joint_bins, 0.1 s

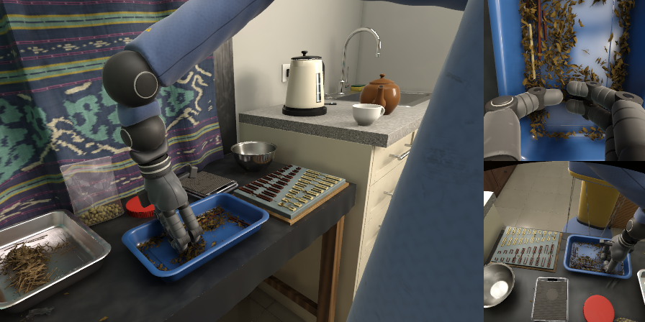R joints 108 -8 -117 104 -66 12 7, 583 188 11, 3 -16 -99, -98 -20 0, 4, tips 0 -14 158, 15 13 160, -15 13 159. Torso joints 566. Base. Camera 49 311 385, 83 -45 -34, -49 -87 -4

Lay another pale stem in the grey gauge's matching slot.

128 128 128 128 128 128 128 9 128 128 128 128 128 128 128 128 128 128 128 128 128
